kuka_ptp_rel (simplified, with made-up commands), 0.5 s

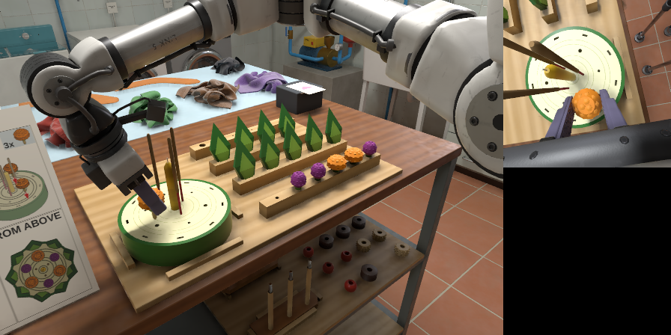R joints 11 105 -102 104 -80 98 1, 633 231 952, 4 -38 -92, -100 0 -4, 38. Torso joints 678. Base. Camera 153 367 1273, 71 -50 -50, -59 -81 -3

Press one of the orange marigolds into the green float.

PTP_REL {A1 0.17, A2 -1.47, A3 -0.87, A4 -0.77, A5 -0.57, A6 -1.03, A7 -1.01}
GRIP(28.6)
